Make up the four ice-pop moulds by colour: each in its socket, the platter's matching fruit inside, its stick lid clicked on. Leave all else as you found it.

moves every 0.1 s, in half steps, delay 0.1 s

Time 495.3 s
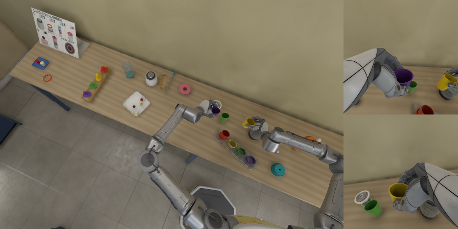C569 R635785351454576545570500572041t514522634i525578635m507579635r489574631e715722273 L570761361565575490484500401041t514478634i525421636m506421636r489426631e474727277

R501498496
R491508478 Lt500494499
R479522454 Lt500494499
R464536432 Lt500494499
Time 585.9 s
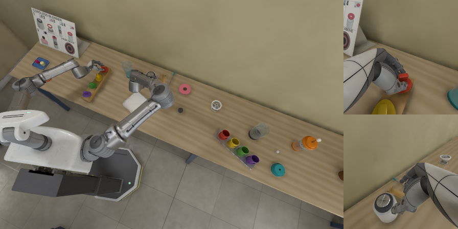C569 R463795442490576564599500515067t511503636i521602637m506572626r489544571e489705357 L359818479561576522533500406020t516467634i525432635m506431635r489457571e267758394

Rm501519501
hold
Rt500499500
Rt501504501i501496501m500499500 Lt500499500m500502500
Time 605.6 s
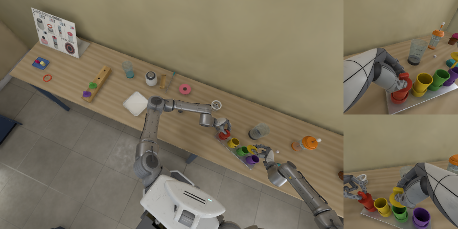C569 R636785307454577544570500572007t517538633i525562635m507562635r489547560e656693200 L602807341546575452428499430011t516464635i525437635m509437635r489454560e476753364

R459500532t491527488 L488440498500496500500t500503500i500496500m501496500
R446504546500498500500t491527488 L473426504500484500500t499504500i500495500m500494500r500502505
R439508553t491527488 L456428511502476500500i500496500m498495500r500503507
R439514555t491527488 L441438517502472502500t500502500m498498500r500502508
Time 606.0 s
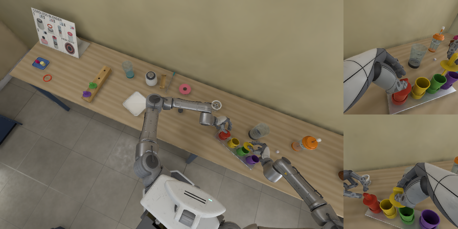C569 R629785313454577544569500572007t517538633i525562635m507562635r489547560e656696206 L599796342548575455432499427017t516466634i525433635m510433635r489454561e473749366

R449520545502500498500t491527488e498536562 L437452516502474502500m498500500r500501506
R463528531t491527488 L445464514502478502500t500499500r500500504
R477526517t491527488 L460476508502484500500
R491516505500500500500t491527488 L481488503
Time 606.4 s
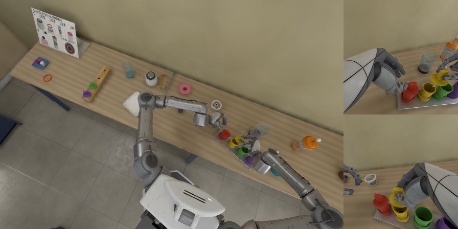C569 R619790323454577544569500573007t517538633i525562635m507562635r489547560e656703218 L588786346554576465446500416021t516468634i525431635m507431635r489457570e463744367

Rt491527488 Lr500500501
Rt491527488
Rt491527488
Rt491527488
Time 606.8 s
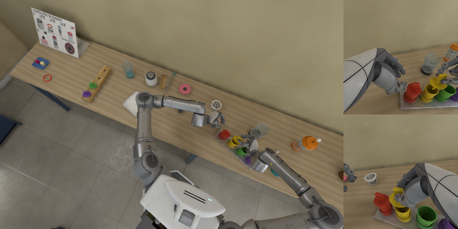C569 R618792324454577544569500573007t517538633i525562635m507562635r489547560e657705220 L586785347556576468449500414020t516467634i525431635m507431635r489457571e461744366

Rt491527488
R499498496t491527488 L499498496
Rt491527488
Rt491527488
R500498498t491527488
Rt491527488
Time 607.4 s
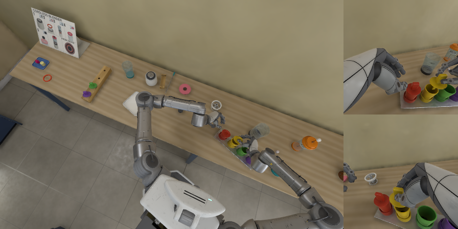C569 R618792324454577544568500573007t517538633i525562635m507562635r489547560e657705219 L586784347556577467449500414020t516467634i525431635m507431635r489457571e461744366

R498500498t491527488
R498518498502500498500t491527488e504536501
R500542498504502499500t491527488e509572493
R500554498506504499500t491527488e510588489
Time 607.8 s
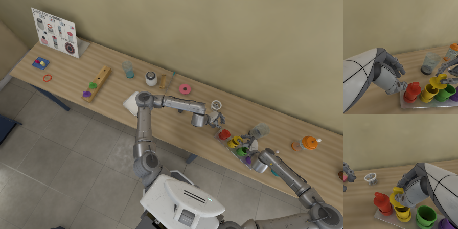C569 R618793324454577544568499573007t517538633i525562635m507562635r489547560e657707219 L586784347556576467449500414020t516467634i525431635m507431635r489457571e461744367

R500552498506504499500t491527488e508588485
R498540498t491527488e504570488 L498498498e502498498
R498528498t491527488e501548494 Le502492500
R498522498t491527488e498534500
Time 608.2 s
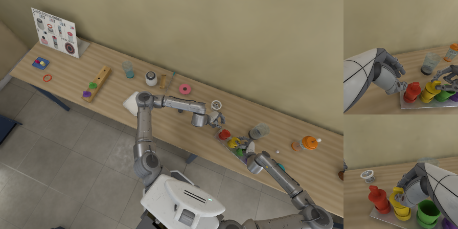C569 R619804324456576547570496571007t517538633i525562635m507562635r489547560e659724216 L586784347556577468449500414020t516467634i525431635m507431635r489457571e461744367

R498520498t491527488e498532498
R498522498t491527489e499534496
R500528498t491527489
R500528498t503529488m499487494
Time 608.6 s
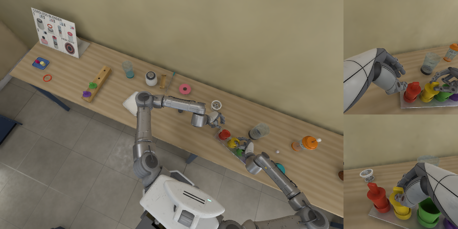C569 R618807324456576548570496571007t517539633i525562635m507562634r489547560e659729214 L585784346556576468449501414020t516467634i525431635m507431635r489457571e461743367

Rt503529488
Rt503529488
Rt503529488
Rt502523491i498487495m499490495
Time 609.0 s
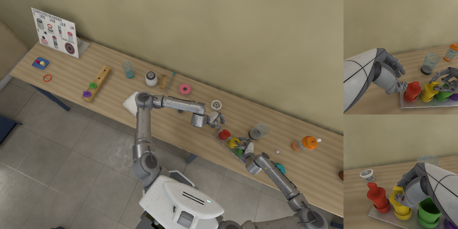C569 R619807324456575548570495571007t517539633i525562635m507562634r489547560e659730214 L585785346556576468449500414020t516467634i525431635m507431635r489457571e461743367

R498514498t501509497i499495498m500496498e498516502
R498500498t500499500i499500500m501500500e499516494
R500498500i499500500m501500500
R498496498i500501500m500501500 L496496499
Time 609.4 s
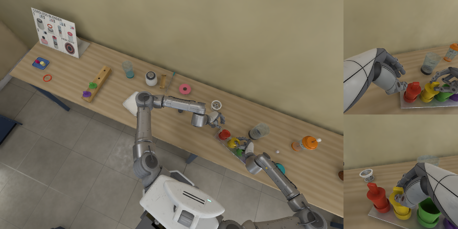C569 R619806324456576548570496571010t516537633i525563636m507563634r489547560e659732212 L586785347556577467449500414020t516467634i525431635m507431635r489457571e461743367

R496470497t500500499i500501500 L479492507
R498438502t500498500i500503500m499503500 L457488518
R499422532500502500500t499495500i500507500m499505500r500499503 L437484531
R500426565498504502500t499495501i500506500m500505501r500498506 L425488537
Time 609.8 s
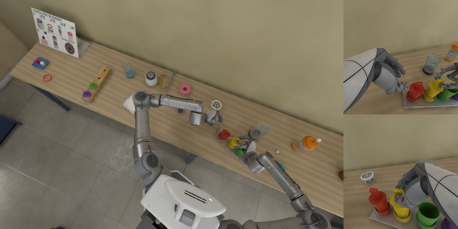C569 R619799325456576548570496571014t516535633i525565636m507565634r489547560e659728212 L581783350555577468449501414020t516467634i525431635m507431635r489457571e457741367

R503440587495504503500t499497501r500497507 L436502537
R506452594496504501500i500501500r500498507 L453514529
R505464584498504502500m500501500r500499505 L475514514
R506472566500504502500e479478559 L491506503
